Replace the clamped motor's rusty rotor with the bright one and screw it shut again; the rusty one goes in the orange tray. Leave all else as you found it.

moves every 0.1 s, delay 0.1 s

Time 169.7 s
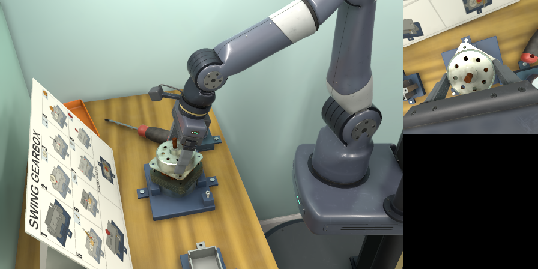C540 R481671437467594492477500597089e572578465

R501451500
R502456500
R504467497
R510481490
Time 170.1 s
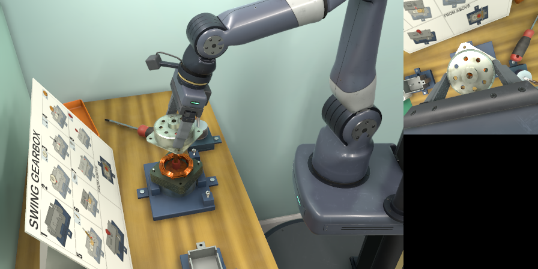C540 R482652437467594492477500597089e579577467

R518494482
R527503474
R534507467
R537508463
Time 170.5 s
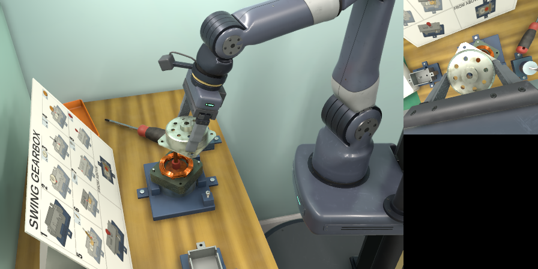C540 R491650428467594493477500597089e584576468

R537509464
R537513464
R533517467500500500500
R525527474
